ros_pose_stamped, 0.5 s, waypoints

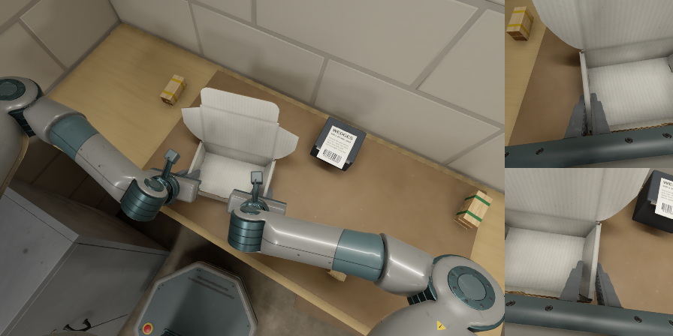R 550 -120 54, 53 6 -84, 10 -99 -1, 24. L 529 91 46, 53 6 -85, 10 -99 0, 9. Base. Camera 354 -176 764, 33 15 -93, 37 -93 -1
right_pose: {position: {x: 0.5499, y: -0.1201, z: 0.0540}, orientation: {x: -0.959, y: -0.046, z: -0.280, w: 0.019}}
right_gripper: {position: 0.0237}
left_pose: {position: {x: 0.5286, y: 0.0915, z: 0.0456}, orientation: {x: -0.959, y: -0.048, z: -0.278, w: 0.016}}
left_gripper: {position: 0.0089}
base: {forward: 0.0000, left: 0.0000, turn_left: 0.000}

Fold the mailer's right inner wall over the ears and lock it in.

right_pose: {position: {x: 0.5510, y: -0.1274, z: 0.0494}, orientation: {x: -0.961, y: -0.048, z: -0.273, w: 0.015}}
right_gripper: {position: 0.0113}
left_pose: {position: {x: 0.5291, y: 0.0905, z: 0.0429}, orientation: {x: -0.959, y: -0.049, z: -0.277, w: 0.014}}
left_gripper: {position: 0.0000}
